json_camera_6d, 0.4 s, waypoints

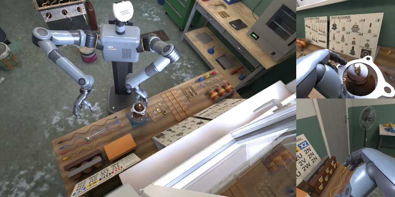R -420 99 1048, 26 85 46, -83 44 -34, 72, tips 17 2 124, 28 91 125, 6 91 124, -13 40 66. L -60 38 1237, -20 75 63, -98 -21 -6, 61, tips 15 5 124, 28 -99 125, 6 -45 63, -14 -43 57. Base. Camera 1344, 12 -46 -88
{"right": {"position": [-0.420, 0.099, 1.048], "rotation": [0.493, 0.296, -0.818, -0.830, 0.441, -0.341], "gripper": 0.072, "thumb": [0.017, 0.002, 0.124], "index": [0.028, 0.091, 0.125], "middle": [0.006, 0.091, 0.124], "ring": [-0.013, 0.040, 0.066]}, "left": {"position": [-0.060, 0.038, 1.237], "rotation": [-0.087, 0.629, -0.773, -0.976, -0.209, -0.060], "gripper": 0.061, "thumb": [0.015, 0.005, 0.124], "index": [0.028, -0.099, 0.125], "middle": [0.006, -0.045, 0.063], "ring": [-0.014, -0.043, 0.057]}, "base": [0.000, 0.000, 0.000]}

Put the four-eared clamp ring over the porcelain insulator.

{"right": {"position": [-0.419, 0.099, 1.048], "rotation": [0.493, 0.296, -0.818, -0.830, 0.441, -0.341], "gripper": 0.072, "thumb": [0.017, 0.003, 0.124], "index": [0.027, 0.091, 0.125], "middle": [0.006, 0.091, 0.124], "ring": [-0.013, 0.040, 0.066]}, "left": {"position": [-0.060, 0.041, 1.243], "rotation": [-0.087, 0.628, -0.774, -0.976, -0.209, -0.061], "gripper": 0.046, "thumb": [0.018, -0.014, 0.126], "index": [0.026, -0.080, 0.127], "middle": [0.006, -0.045, 0.063], "ring": [-0.013, -0.043, 0.057]}, "base": [0.000, 0.000, 0.000]}
